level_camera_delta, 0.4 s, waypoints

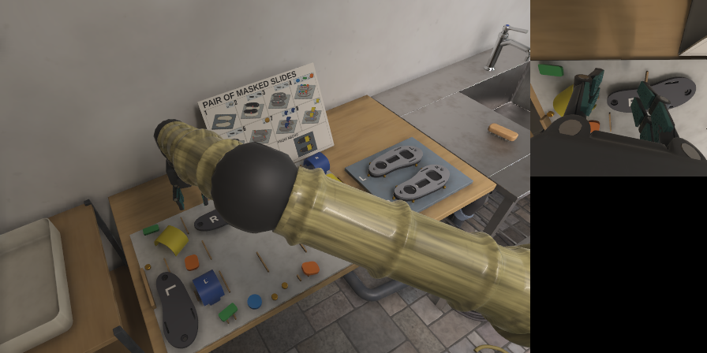R -264 764 676, 1 100 -1, 98 0 20, 58. Base. Camera 853, -5 71 70, 100 7 0

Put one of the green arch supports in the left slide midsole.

R366514463501483501500 B500500500
